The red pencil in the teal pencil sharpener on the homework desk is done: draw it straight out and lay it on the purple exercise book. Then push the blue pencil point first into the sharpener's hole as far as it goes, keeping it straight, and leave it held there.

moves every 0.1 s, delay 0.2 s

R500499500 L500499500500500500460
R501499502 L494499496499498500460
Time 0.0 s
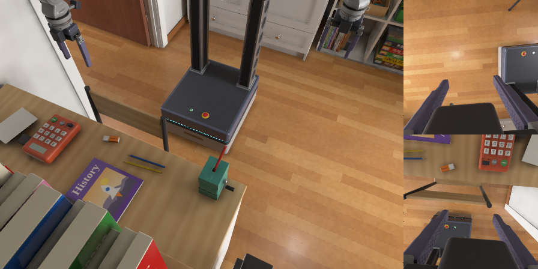C556 R392677447500600500410500544080e403614469 L610677457500600500410500544080e597614478

R502499506 L486499489497495500460
R505499512 L474499479494491501500
R508499518 L464498471492487501460
R512499525 L458497465491485501460
R514499530 L456496464490484501500
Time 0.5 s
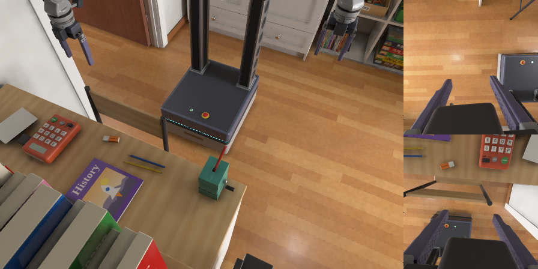C556 R394677451500600500410500544080e406614473 L600677449500600493406502533059e589614476

R516499534 L456496464490484502500
R518499537 L457495465490484502500
R520499541 L458494464490484502500
R522499543 L457494464490485501500
R522499544 L457493464490485501500
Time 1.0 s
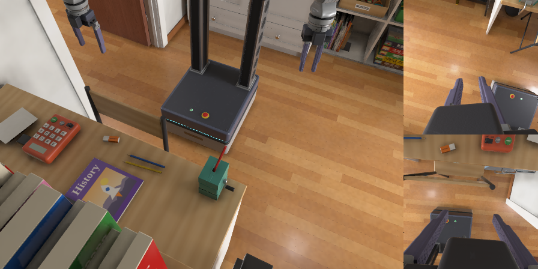C556 R402677466500600500410500544080e412614486 L580675432502598479400503507028e575614471

R522499544 L458492465490484501500
R521499543 L458492465490484502500
R521499542 L458491464490484502500
R519499539 L457491464490484502500
R518499536 L457490464490484501500
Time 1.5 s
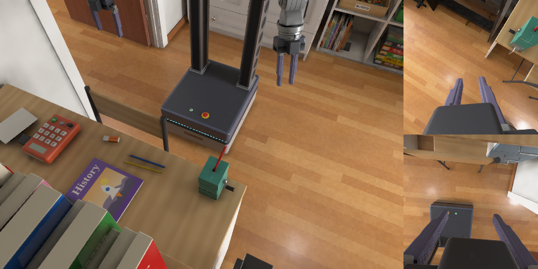C556 R413677488500600500410500544080e424614508 L559672414508593464402501480028e554614463

R515499531 L458490465490484501500
R513499527 L458490465490485502500
R510499520 L459489465490485502500
R507499514 L459489465490484501500
R503499507 L459489465490484501500
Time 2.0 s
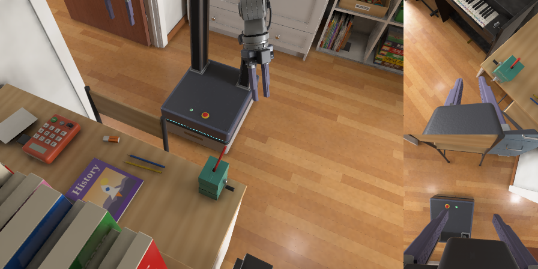C556 R422677505500600500410500544080e433614527 L535667394519585451413492452028e528614449

R501499503 L459489466490484502500
L460489467491485502500
L462489469491486501500
L469491475493488501500
L479493483495492501500
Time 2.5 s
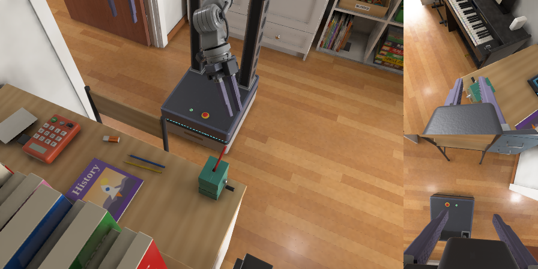C556 R423677507500600500410500544080e434614529 L515662377532577445429481432028e503614435

L489495491497496500500
hold
hold
L501499500500500501500
hold
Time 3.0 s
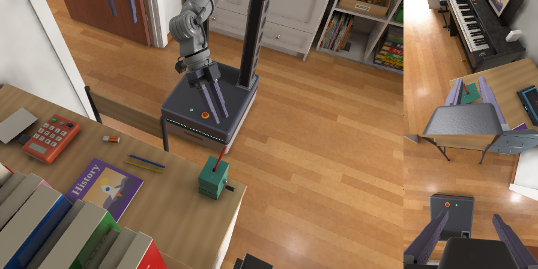C556 R423677507500600500410500544080e434614529 L509661372536574443435477428028e496614431

R500500500 L500500500
R500503500e500504500 L500503501500500500500e499504500
R500509501e500510500 L500509501e499510500
R500517501e500517500 L500516500e499517500
R500523500e500522500 L500523500e500522498
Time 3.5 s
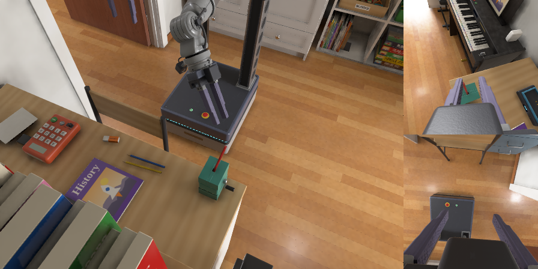C556 R423678507500600500410500544080e434614529 L509662372536574443435476428028e496614431

R500529500e500524500 L500528500e501524497
R500530500e500524500 L500530500e501524497
R500530501e500524500 L500528500e501524497
R500529501e500524500 L500526501e500524499
R500529500e500523500 L500526501e500523500
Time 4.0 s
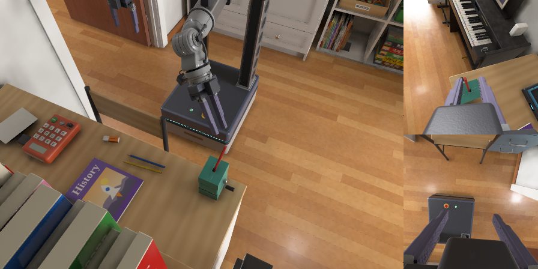C556 R423689507500600500410500544080e434625529 L509674372535576445435477427028e496625430

R500530500e500523500 L500526501e500523499
R500530500e500524500 L500526500e500524499
R501530501e500523500 L500526500e500523499
R500530501e500523500 L500526500e500523499
R500528500e500523500 L500525501e500523500
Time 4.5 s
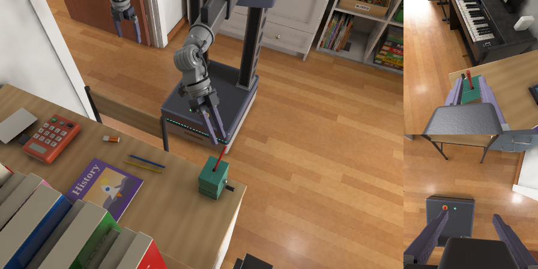C556 R423702507500600500410500544080e434638529 L509686372535575445435477427028e496638430

R500524500e500523500 L500521501e499523502
R500518500e500518500 L500514500e498518502
L500506500
hold
hold
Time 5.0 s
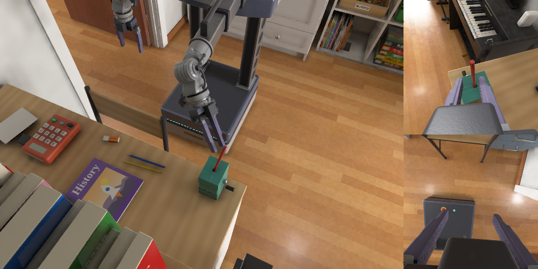C556 R423713507500600500410500544080e434650529 L509697372536574443435476428028e496650431

hold
hold
L504499495
L507499490
L507499489
L505499491
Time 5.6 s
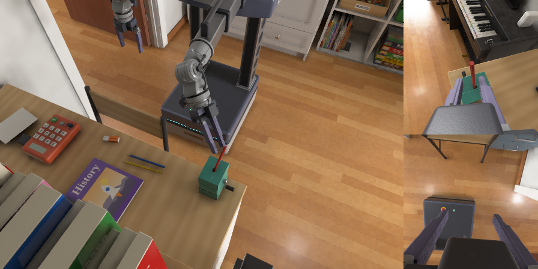C556 R423713507500600500410500544080e434650529 L510697370536574443435476428028e497650429

L503499495
hold
hold
L500499501500500500472
hold
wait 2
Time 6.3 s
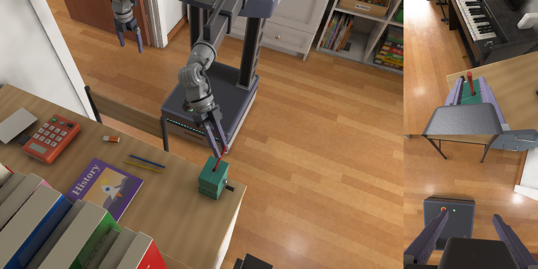C556 R423713507500600500410500544080e434650529 L512697367536574444435476428028e498650426

hold
hold
hold
hold
hold
